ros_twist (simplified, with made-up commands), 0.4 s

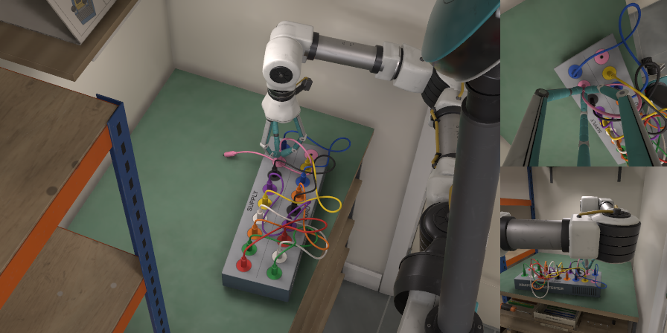R 478 -449 97, 0 0 -100, -61 80 0, 2, tips 0 -8 199, 7 4 198, -4 3 198. Base. Camera 99 602 1486, 24 -56 -79, -92 -39 -1

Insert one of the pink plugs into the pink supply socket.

twist: {linear: {x: 0.020, y: -0.003, z: 0.128}, angular: {x: 0.00, y: -0.05, z: 0.18}}
gripper: {position: 0.026}
thumb: {thumb_x: 0.000, thumb_y: -0.055, thumb_z: 0.011}
index: {index_x: 0.060, index_y: 0.035, index_z: 0.014}
middle: {middle_x: -0.062, middle_y: 0.036, middle_z: 0.014}
cmd_vel: {linear: {x: 0.000, y: 0.000}, angular: {z: 0.000}}
